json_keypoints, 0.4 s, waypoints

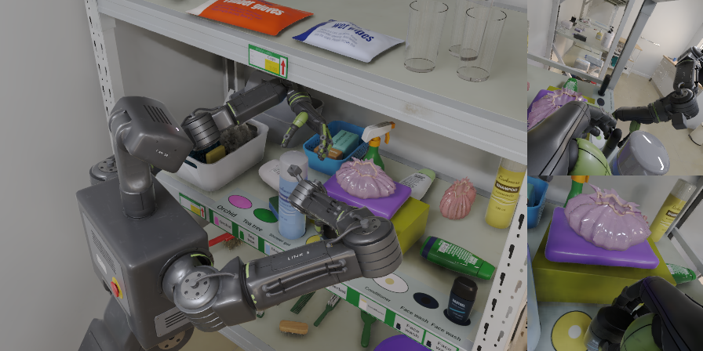R 490 -54 88, 6 25 -97, 98 -21 0, 30, tips 15 24 124, 21 69 125, 4 70 125, -13 65 121, -27 67 110. L 520 103 246, -75 -43 -51, -50 87 1, 85, tips 15 3 125, 21 -97 126, 4 -97 126, -13 -96 122, -28 -96 107. Base. Camera -286 -889 1065, 46 67 -58, 82 -57 -1
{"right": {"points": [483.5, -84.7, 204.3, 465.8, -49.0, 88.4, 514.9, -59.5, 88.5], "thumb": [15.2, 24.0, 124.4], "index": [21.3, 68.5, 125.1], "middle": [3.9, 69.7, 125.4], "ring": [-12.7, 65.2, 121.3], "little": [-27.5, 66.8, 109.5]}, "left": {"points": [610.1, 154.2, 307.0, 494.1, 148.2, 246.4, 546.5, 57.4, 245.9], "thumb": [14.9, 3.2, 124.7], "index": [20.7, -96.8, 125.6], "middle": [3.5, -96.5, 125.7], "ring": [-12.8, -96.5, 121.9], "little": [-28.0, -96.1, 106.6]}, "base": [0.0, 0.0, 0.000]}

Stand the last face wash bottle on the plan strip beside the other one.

{"right": {"points": [484.2, -84.5, 210.8, 475.1, -50.6, 94.9, 507.1, -57.4, 95.0], "thumb": [16.5, 45.5, 118.3], "index": [20.8, 55.7, 122.0], "middle": [3.8, 62.6, 123.0], "ring": [-12.7, 63.5, 121.3], "little": [-27.5, 66.0, 109.5]}, "left": {"points": [610.2, 154.0, 307.0, 494.2, 148.0, 246.4, 546.6, 57.2, 245.9], "thumb": [14.8, 3.0, 124.5], "index": [20.7, -96.2, 125.6], "middle": [3.6, -96.5, 125.7], "ring": [-12.7, -95.9, 121.9], "little": [-28.1, -96.7, 106.2]}, "base": [0.0, -0.1, 0.000]}
